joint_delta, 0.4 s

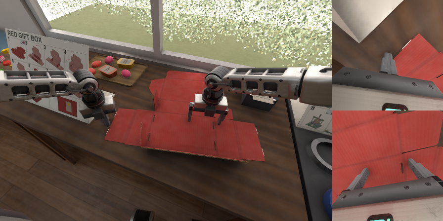R joints 82 18 -111 72 -90 66 -125, 499 -92 15, 0 0 -100, 0 -100 0, 110. L joints 77 57 -104 96 -101 66 -113, 430 303 12, 1 0 -100, 42 -91 0, 0. Torso joints 371. Base. Head 8 50. Camera 113 11 501, 65 9 -76, 14 -99 0

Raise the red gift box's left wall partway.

R483492495480495486493501 L503490503502501508510501 T499 B500500500
